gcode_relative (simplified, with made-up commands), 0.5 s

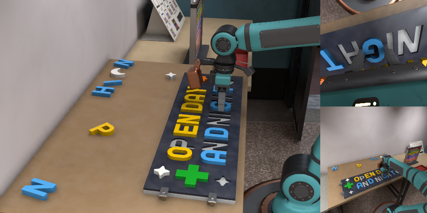R 349 -67 33, 0 0 -100, 9 100 0, 51. Base. Camera 419 1253 718, 9 -88 -47, -99 -10 0

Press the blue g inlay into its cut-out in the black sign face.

G91 G1 X-0.5 Y0.0 Z-0.6 A0.0 B0.0 C0.0 S66.0
